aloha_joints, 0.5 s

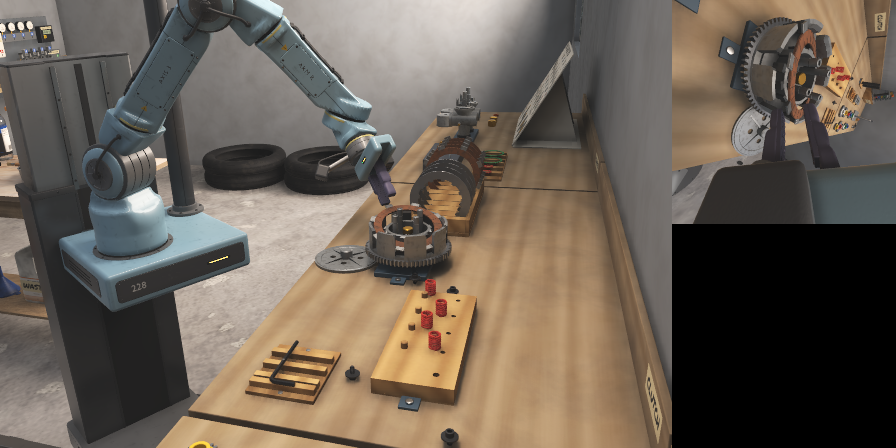R joints -27 34 27 111 -103 62 20, 521 310 102, 70 -17 -69, 67 -16 73, 20. Torso joints 482. Base. Camera 1305 -438 460, -73 59 -35, 64 77 -5
[-0.469, 0.597, 0.465, 1.937, -1.805, 1.089, 0.355, 0.28, 0.482, 0.000, 0.000, 0.000]

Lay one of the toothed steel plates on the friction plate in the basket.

[-0.309, 0.592, 0.604, 1.826, -1.406, 1.009, -0.017, 0.28, 0.482, 0.000, 0.000, 0.000]
